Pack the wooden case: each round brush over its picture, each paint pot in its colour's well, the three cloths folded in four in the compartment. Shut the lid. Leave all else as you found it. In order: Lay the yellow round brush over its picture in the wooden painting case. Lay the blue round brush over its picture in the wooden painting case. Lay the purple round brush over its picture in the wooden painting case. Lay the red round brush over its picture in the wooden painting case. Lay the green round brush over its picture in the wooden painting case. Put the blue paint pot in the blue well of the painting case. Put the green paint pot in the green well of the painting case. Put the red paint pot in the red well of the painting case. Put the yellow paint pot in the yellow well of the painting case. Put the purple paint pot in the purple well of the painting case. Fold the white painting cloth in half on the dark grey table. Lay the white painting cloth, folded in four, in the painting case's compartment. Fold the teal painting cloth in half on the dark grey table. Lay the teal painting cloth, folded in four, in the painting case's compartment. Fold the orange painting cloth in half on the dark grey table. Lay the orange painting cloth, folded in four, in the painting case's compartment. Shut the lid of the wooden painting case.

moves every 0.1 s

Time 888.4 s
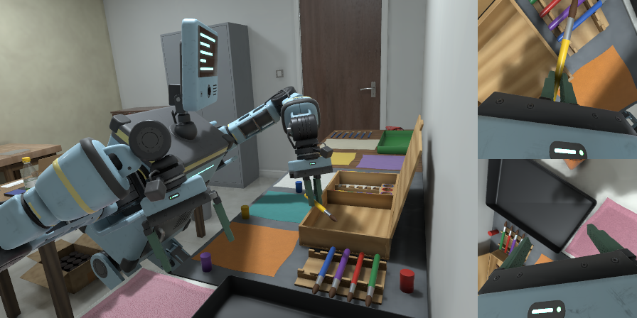C515 R476579383531594485407526473110e392561373 L545596467506597475403500477012e541533558

L508498522500482500500e504507519
L508498522500482500500e503506518
L509497522500482500500e503507518
L509498523500482500500e502506518
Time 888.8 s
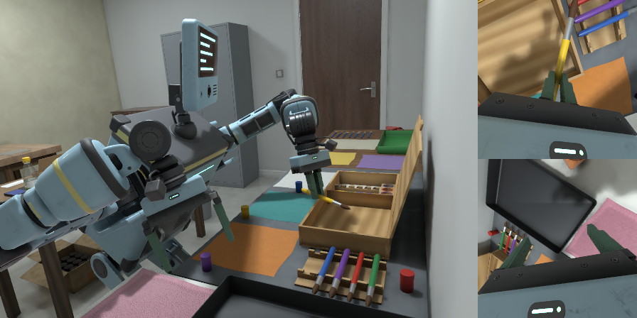C515 R475579383530594485407526473110e392561373 L549595477513596477413500451012e543536567

L509499524500482500500e500503518
L509498524500482500500e500504517
L509498523500482500500e502510518
L509499523501482500500e500505515
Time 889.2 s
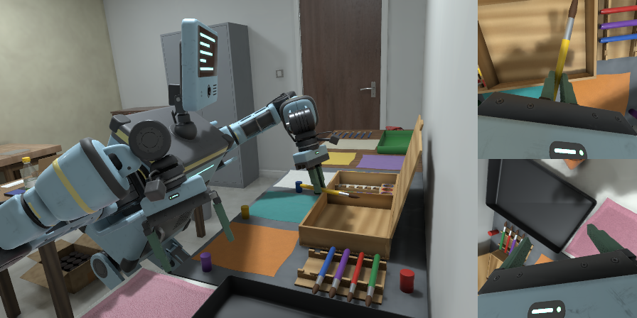C515 R475579383530594485407526473110e392561373 L553594487519596481430500429012e544539575

L510500523501482500500e498501515
L511499523500482500500e499505515
L511499523500482500500e500508514
L511499522500482500500e499505512
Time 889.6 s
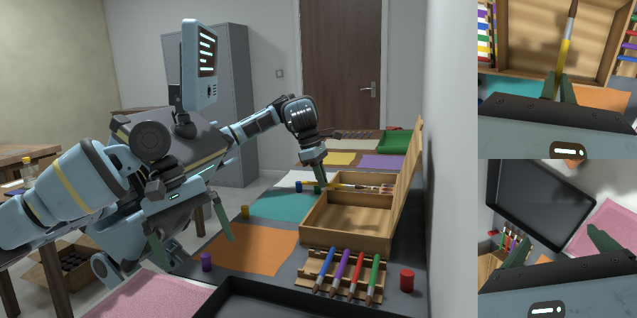C515 R475579383530594485407526473110e392561373 L558594497523597488452500412012e544541581

L511500522500482500500
L511500522500482500500
L512500521500482500500
L512500521500482500500
